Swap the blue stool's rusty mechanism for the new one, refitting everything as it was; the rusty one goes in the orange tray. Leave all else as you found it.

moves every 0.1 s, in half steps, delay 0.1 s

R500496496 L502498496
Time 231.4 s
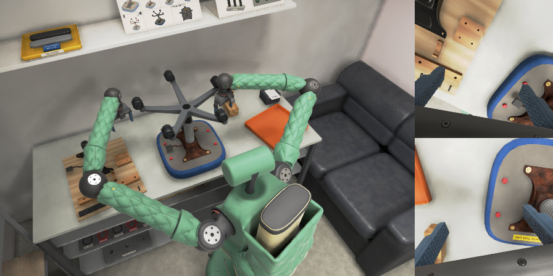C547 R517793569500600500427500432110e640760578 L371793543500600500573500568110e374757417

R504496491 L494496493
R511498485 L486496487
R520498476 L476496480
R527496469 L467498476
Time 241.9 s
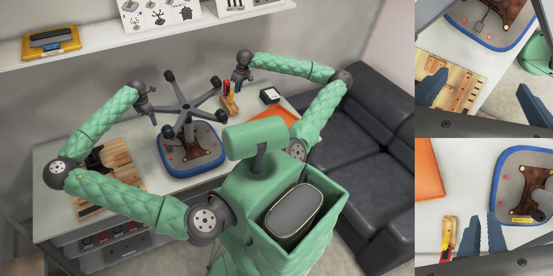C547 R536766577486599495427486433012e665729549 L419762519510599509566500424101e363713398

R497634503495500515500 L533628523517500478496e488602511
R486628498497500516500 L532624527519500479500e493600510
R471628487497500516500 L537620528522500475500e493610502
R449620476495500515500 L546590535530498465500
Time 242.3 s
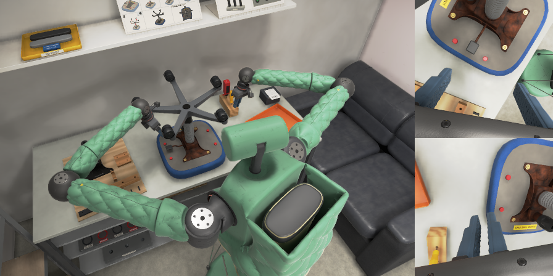C547 R534795578475597492429476433012e669738546 L426789525525595521564500424092e360733398

R429606465495500515500 L553548544537498455500
R412590454496502513500 L555510544542500452500e505612489
R400578444498502514500e397464569 L555482544543500450497e510610488
R392568442498500514500e381466572 L555464544543498448500e518618495
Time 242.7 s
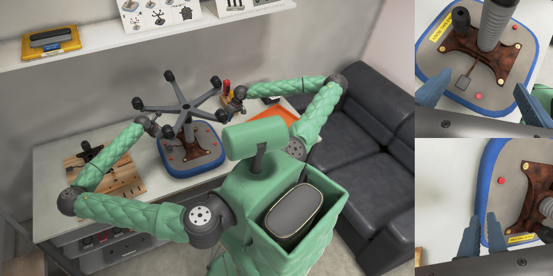C547 R520819572465593488432467435012e659735554 L437802534550576542564500423092e359757395

R396564443496500513500e374476568 L553462544543498450500e529630503
R405556448496500513500e379488559 L548464540541498454500e536630507
R416548453496500511500 L543466536539500455500e546632514
R433536460498500508500e413510538 L542466534536500457500
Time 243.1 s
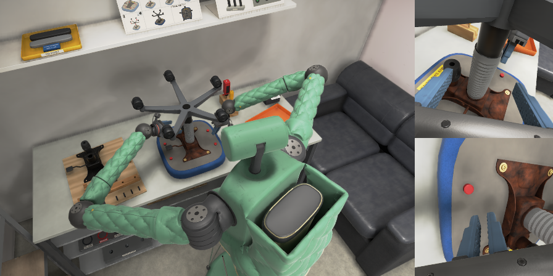C547 R499834560457589486435459436012e637730566 L448796544570539559564500424089e364780393

R451524470498500506500e440528525 L541466531534500458500
R470514480e462532515 L534470525530498463500
R488504490 L522478517523498474500
R495496496501500503500 L512484508514498483500
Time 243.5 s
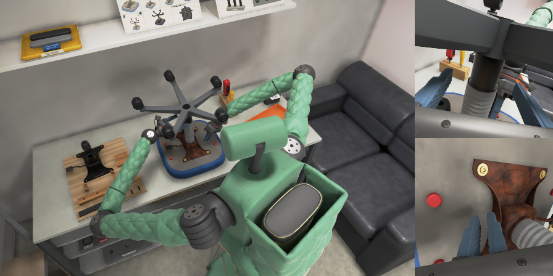C547 R488841555453587484437455436012e625734571 L456790551576503564565500424089e377809396

L504488501507500492500
hold
hold
hold
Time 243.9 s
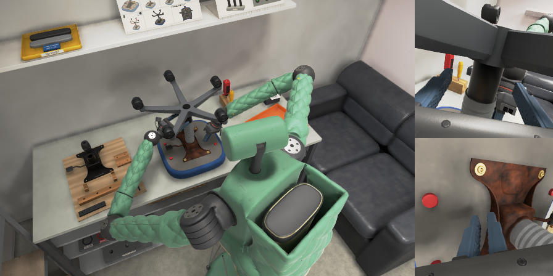C547 R487841554452586485438454436012e625734572 L458788552576493565565500424089e383818397

R501512496e488520505 L513494506500500500495
R501526496e490536505 L523492513500500500487
R501532496e494546505 L534490519
R501528498e494544505 L535488521500500500492
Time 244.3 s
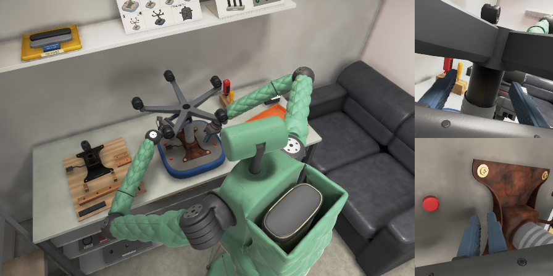C547 R487844554452587485438454436012e625738572 L460788554576493565565500424076e384818400

R501520496e489530503 L535488521
R499512496e488514505 L531486520
R497508495 L523482513
R499508496 L513484504
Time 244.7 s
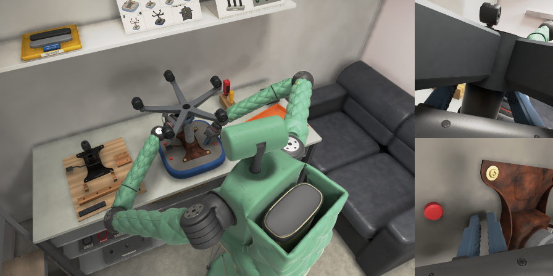C547 R487849554452586485438454436012e625743572 L468786559576493564565500424068e385816407

R499510496 L506488500
hold
hold
L500496500500500500460
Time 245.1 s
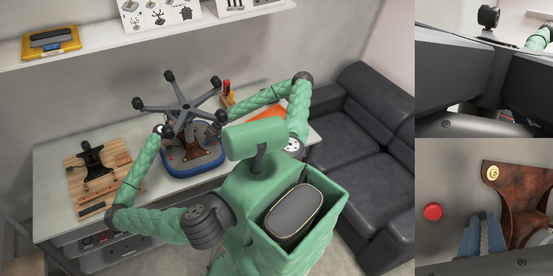C547 R487849554452586485438455436011e625744572 L470784560576493565565500424068e385815409

L501496498500500500460
L499496497500500500460
L499498496500500500490
L499498496500500500490
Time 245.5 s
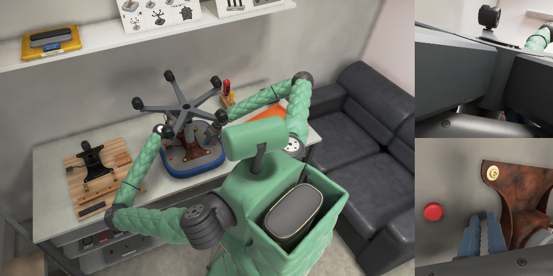C547 R487849554452586485438454436011e625744572 L470784561576493565565499424049e385815409

L499498496500500500490
hold
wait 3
L497492501499484502500
L494486505499470502500
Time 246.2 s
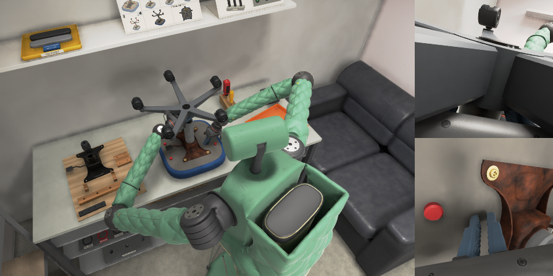C547 R487849554452586485438455436011e625744572 L469784561575493565566500425049e385815409

L493482502500468500500
L494478498502472501500
L497476497501476503500
L501474496499490502500
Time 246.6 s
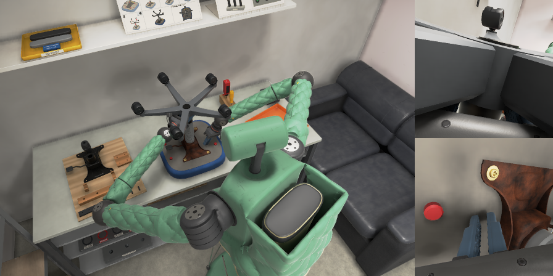C547 R487849554452587485438455436011e626744572 L468784562561493579579499439049e376801407

L504472495499510502500e519536506
L504470493499522502500e549604503
L504468489502530501500e560614508
L504468489503534499500e562596521
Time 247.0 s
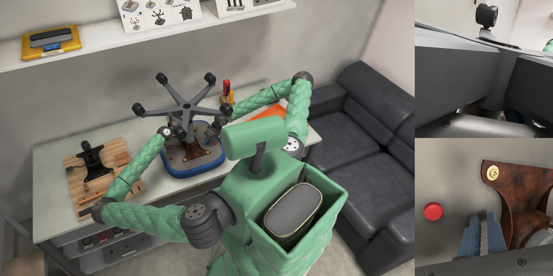C547 R487849554452586485438454436011e626744572 L469783562565495576576500435049e375799408

L505470489503536499500e553562533
L505470489501536498500e541532542
L507472490501538498500e535516549
L507472490502538501500e529502555
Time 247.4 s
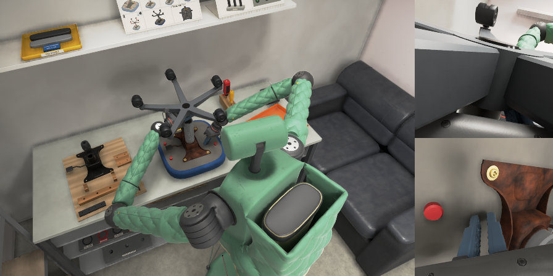C547 R487849554452587485438454436011e626744572 L470782560581494558559499419049e386814411

L504472493500520500500
L498470499503490499500
L495470503503468499500
L494472505502460501500e474476477
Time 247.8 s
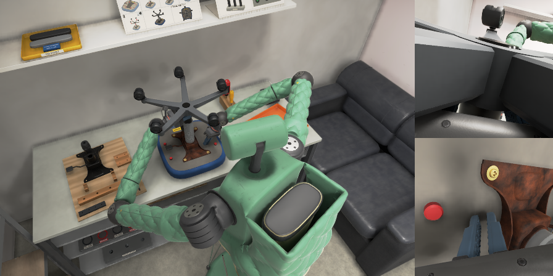C547 R487849554452587485438454436011e626744572 L470781560586494551551499414049e388815414

L495472503502462501500e467460484
L495472503502462501500e455432490
L496474501502466501500e448408501
L496474501502472501500e451394510
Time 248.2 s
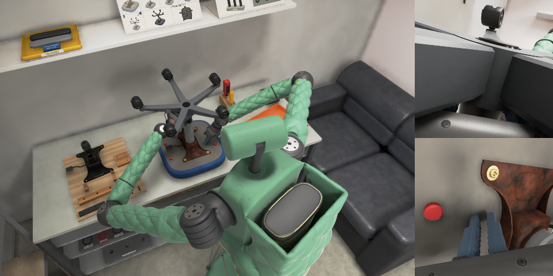C547 R487849554452587485438455436011e626743572 L469780561568494573573500432049e380806408

L498474499502476501500
hold
L503474497500508500500e517536507
L504476495498522499500e546612502
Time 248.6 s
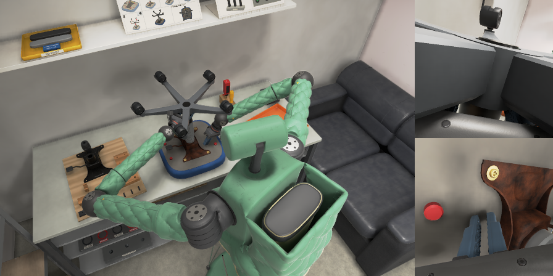C547 R487849554452586485438454436011e626744572 L468780562557493582582500443049e370783409

L503476490501530498500e560626508
L504478489501534498500e563606519
L505478489501536498500e555574532
L507478490500538500500
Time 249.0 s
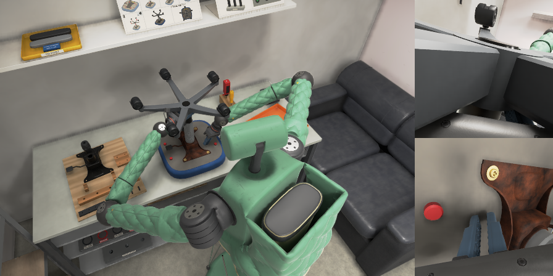C547 R487849554452587485438454436011e626744572 L469778561575493566566500425049e379805409

L507478490500538500500
L507478490500538500500
L504478495500518500500
L500478500500488500500e494488505
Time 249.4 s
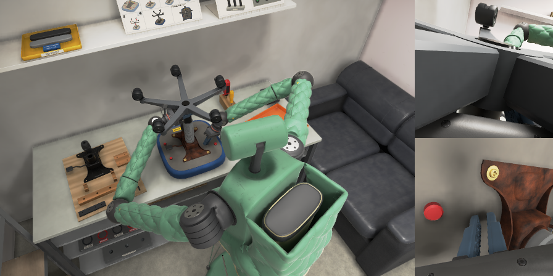C547 R487849554452587485438454436011e626744572 L470778559589494544545499410049e387812416

L497476503502468501500e480482483
L495476503502460501500e474474477
L495478503502460501500e468460482
L495484503502462501500e455430488
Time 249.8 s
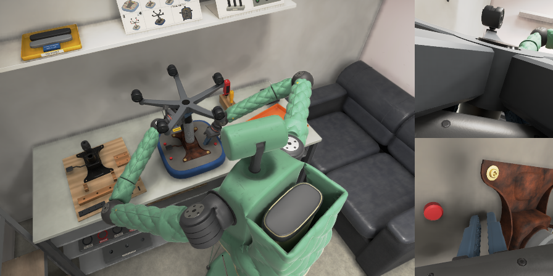C547 R487849554452587485438455436011e626743572 L469776561577493563563499423049e383809412

L495486503501466503500e448402499
L496484501499472504500e449382509
L496484501499476504500e453364517
L499482497501490503500
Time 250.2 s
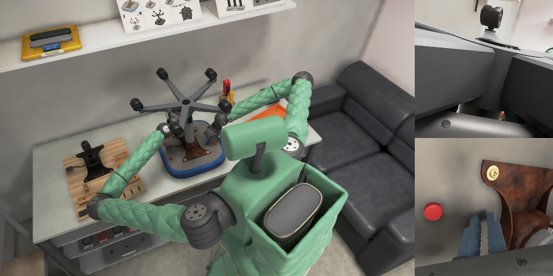C547 R487849554452587485438454436011e626744572 L469775562560492580580499440049e373791409

L502486494499508504500
L504488493497522501500
L502480492501528498500
L505484491503534497500
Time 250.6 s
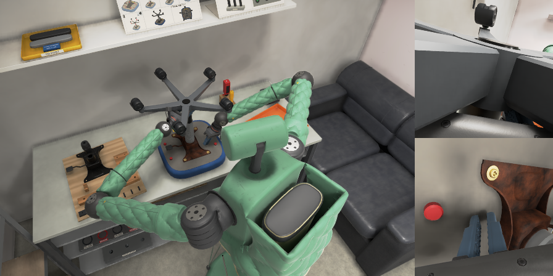C547 R487849554452586485438454436011e626743572 L469775562563495577577500436049e372788409

L505484491503536497500
L507482490501538496500
L507482490499536496500
L507482490499536497500
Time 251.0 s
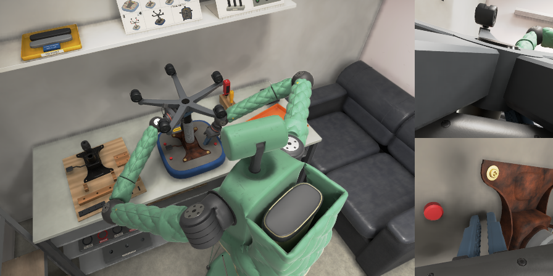C547 R487849554452587485438454436011e626743572 L470774560584494554555500416049e383809413

L504482495501516498500
L501482503501484498500
L499484504500466500500e477484478
L495482503499460502500e465466477
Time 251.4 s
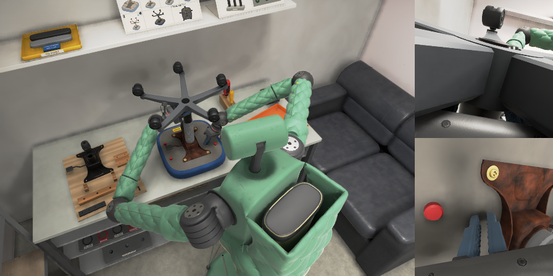C547 R487849554452587485438454436011e626743572 L470773560585493552552499415049e387812416

L494482498502474501500e477474487
L497486495502488501500e494488500
hold
hold
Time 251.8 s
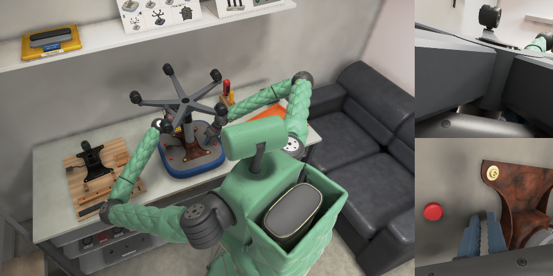C547 R487849554452587485438455436011e626744572 L469773560576493565565500424049e381807411

L501470498
L501450498
L499422496e484450524
L500394494e479436527
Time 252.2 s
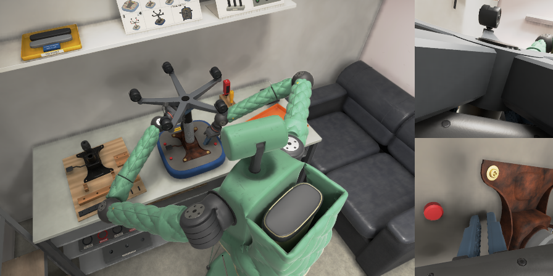C547 R487849554452587485438454436011e626744572 L469768561575493565565499424049e380804412

L501382496e480428531
R501508496 L501378496e482424532
R505494497 L503382490e480422523
R509476499 L507384477e481426515
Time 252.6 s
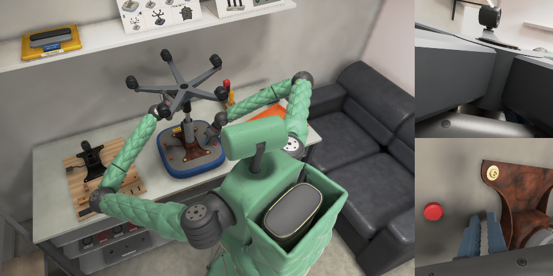C547 R487849554452586485438454436011e626744572 L469746561576493565565498424049e374788416

R517444499 L522414444503502503500e476442488
R523418499500500500507 L536446411e471452464
R521402500501500496500 L541468393e468454448
R514394502502500492526 L540470391e468446446
